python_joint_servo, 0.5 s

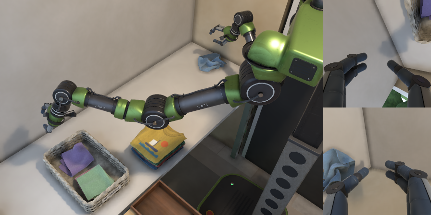R joints 25 9 120 7 -111 -17, 586 -396 1080, 86 -7 -51, 51 -4 86, 33, tips 0 -26 146, 12 24 147, -12 24 147. L joints 31 53 51 -14 -80 -57, 778 615 1092, 75 4 -66, -54 61 -58, 41, tips 0 30 146, 12 -28 147, -12 -28 147. Torso joints 687. Base. Camera -140 978 2050, 44 -54 -72, -77 -64 1
right.servo_j([0.439, 0.161, 2.102, 0.124, -1.944, -0.299])
right.gripper.move(0.033)
right.move_thumb(0.000, -0.026, 0.146)
right.move_index(0.012, 0.024, 0.147)
right.move_middle(-0.012, 0.024, 0.147)
left.servo_j([0.543, 0.923, 0.897, -0.251, -1.389, -1.002])
left.gripper.move(0.041)
left.move_thumb(0.000, 0.030, 0.146)
left.move_index(0.012, -0.028, 0.147)
left.move_middle(-0.012, -0.028, 0.147)
torso.move(0.687)
base.move(0.000, 0.000, 0.000)

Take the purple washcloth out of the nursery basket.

right.servo_j([0.439, 0.163, 2.106, 0.127, -1.947, -0.298])
right.move_middle(-0.012, 0.025, 0.147)
left.servo_j([0.489, 0.968, 0.836, -0.401, -1.369, -1.683])
left.move_thumb(0.000, 0.029, 0.146)
